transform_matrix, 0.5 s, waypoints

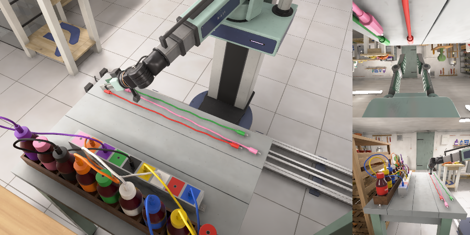R 565 -347 860, 1 -82 -57, 100 1 0, 27. Base. Camera 1108 287 1666, -52 -29 -80, -48 88 -1
matrix: -0.006 1.000 0.010 0.565 0.572 0.012 -0.820 -0.347 -0.820 0.001 -0.572 0.860; gripper: 0.027
base: 0.000 0.000 0.000

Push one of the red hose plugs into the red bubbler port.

matrix: 0.005 1.000 0.007 0.565 0.575 0.003 -0.818 -0.347 -0.818 0.008 -0.575 0.819
